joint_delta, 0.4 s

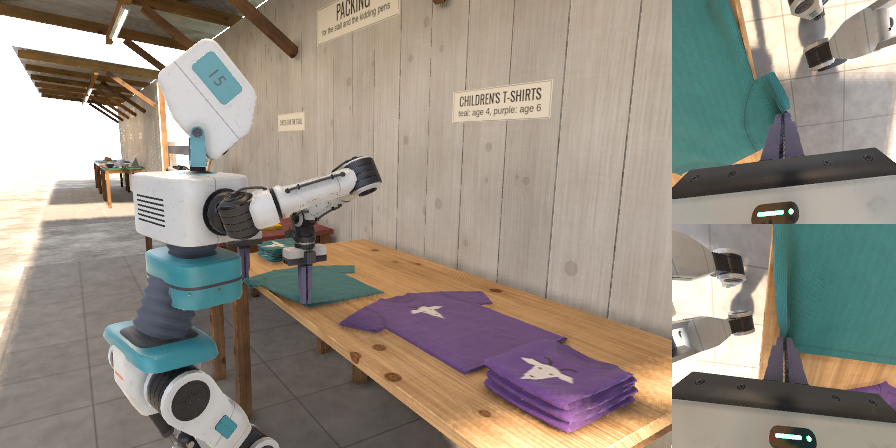R joints 110 29 -122 122 -86 63 11, 351 -109 26, 0 0 -100, 97 -24 0, 4. L joints 103 56 -116 129 -94 74 -32, 342 222 28, 0 0 -100, -97 24 0, 4. Torso joints 293. Base. Camera -526 -1162 506, 68 71 -18, 72 -69 0

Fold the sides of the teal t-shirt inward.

R501496502527491499533497 L500519497531490506513497
